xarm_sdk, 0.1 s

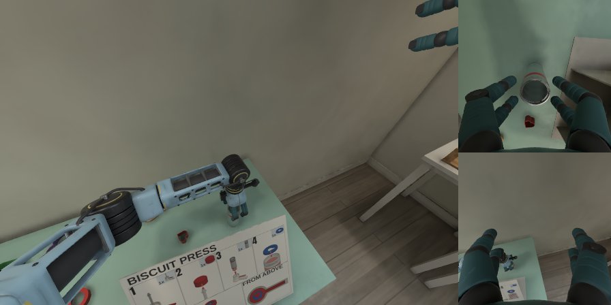R 402 -300 683, 83 23 -50, 22 -97 -9, 112, tips 19 -66 131, 19 66 131, -19 66 131, -19 -66 131. L 455 -19 120, 0 0 -100, -92 -40 0, 54, tips 18 35 131, 19 -35 131, -19 -35 131, -19 35 131. Base. Head 0 45. Camera 135 -2 732, 71 0 -71, 0 -100 0
right.set_servo_cartesian([401.9, -300.4, 683.0, -169.3, -59.5, 3.3])
right.set_gripper_position(850)
right.move_thumb(18.6, -65.9, 131.2)
right.move_index(18.6, 65.7, 131.2)
right.move_middle(-18.6, 65.7, 131.2)
right.move_ring(-18.6, -65.7, 131.2)
left.set_servo_cartesian([454.6, -18.8, 120.3, 179.9, 0.1, -66.3])
left.set_gripper_position(411)
left.move_thumb(18.5, 34.8, 130.7)
left.move_index(18.6, -35.4, 130.8)
left.move_middle(-18.6, -35.3, 130.8)
left.move_ring(-18.6, 35.2, 131.0)
base.move(0.0, 0.0, 0.0)
head.move(-0.1, 45.0)

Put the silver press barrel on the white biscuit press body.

right.set_servo_cartesian([401.8, -300.5, 683.0, -169.4, -59.6, 3.4])
left.set_servo_cartesian([454.8, -19.0, 98.7, 180.1, -0.1, -66.3])
left.set_gripper_position(344)
left.move_thumb(18.5, 29.8, 130.7)
left.move_index(18.6, -30.5, 130.8)
left.move_middle(-18.6, -30.3, 130.8)
left.move_ring(-18.6, 30.3, 131.0)
head.move(-0.2, 45.0)
